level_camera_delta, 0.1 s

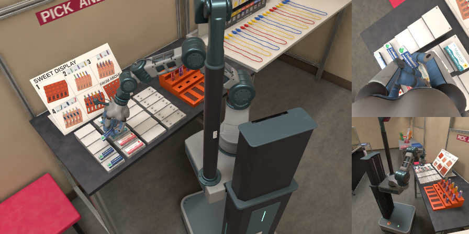R -350 934 852, -45 87 -21, 46 42 78, 0, tips 0 23 127, 20 0 161, 0 -18 94, -17 0 159. Base. Camera 1875, -4 71 70, 100 6 0

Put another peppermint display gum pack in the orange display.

R534497532518491498501t500505494i484500493m500495500r516500491 B500500500
